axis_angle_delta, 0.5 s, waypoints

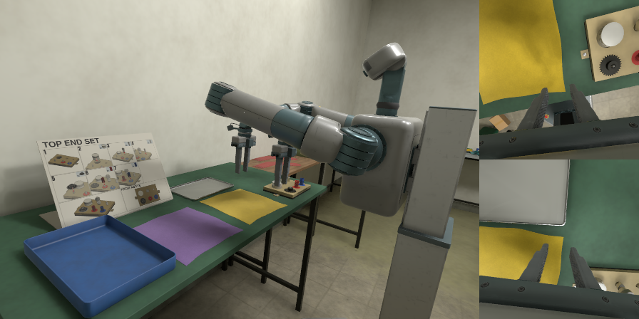R 639 -25 103, 0 0 -100, -2 -100 0, 46. L 415 -18 101, 0 0 -100, -3 -100 0, 46. Base. Camera -140 980 448, 61 -76 -23, -77 -63 8

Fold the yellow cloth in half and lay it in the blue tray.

right position: 0.0 0.2 0.0; rotation: -0.97 -0.23 -0.12 0.3
left position: 0.0 0.2 0.0; rotation: -0.98 -0.19 -0.05 0.3
base: -1.7 9.0 3.0
